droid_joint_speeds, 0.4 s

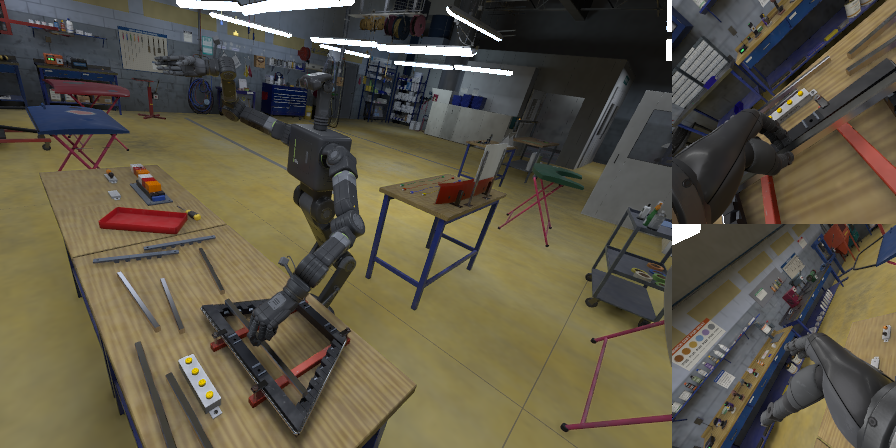R joints 106 48 -59 104 -142 84 -42, 554 -241 1531, 87 47 -12, 47 -88 -1, 96, tips 15 -12 123, 21 106 124, 4 106 125, -13 107 122, -28 104 102. L joints 34 53 -2 46 66 -53 -33, 514 657 931, 12 1 -99, -99 -11 -12, 10, tips 15 -39 124, 22 -65 127, 4 -64 126, -10 -40 66, -21 -39 60. Torso joints 392. Base. Camera 786 1231 1587, -56 -71 -43, -82 56 15

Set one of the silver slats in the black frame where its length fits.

[0.00, 0.00, 0.00, 0.00, 0.00, 0.00, 0.00, 0.00, 0.000, 0.000, 0.000, 0.000, 0.000, 0.000, 0.000, 0.000, 0.000, 0.000, 0.000, 0.000, 0.000, 0.000, 0.000, 0.05, -0.06, 0.01, -0.17, 0.03, 0.08, -0.13, 1.00, 0.000, 0.000, 0.000, 0.000, 0.000, 0.000, 0.000, 0.000, 0.000, 0.000, 0.000, 0.000, 0.000, 0.000, 0.000, 0.000, 0.000, 0.000, 0.000]
